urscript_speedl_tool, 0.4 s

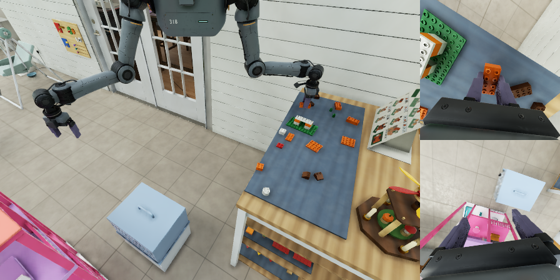R -724 691 769, 0 100 0, 100 0 -8, 94. L 576 767 1096, 0 100 0, 22 0 98, 31. Base. Camera 1698, -2 70 72, 100 2 0

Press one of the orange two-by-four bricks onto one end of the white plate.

speedl(in_tool([0.000, 0.000, 0.000, 0.00, 0.00, 0.00]), a=5) # right
rq_move(0) # right
speedl(in_tool([0.036, -0.104, -0.042, 0.00, 0.01, -0.72]), a=5) # left
rq_move(255) # left
set_base([0.000, 0.000, 0.000])
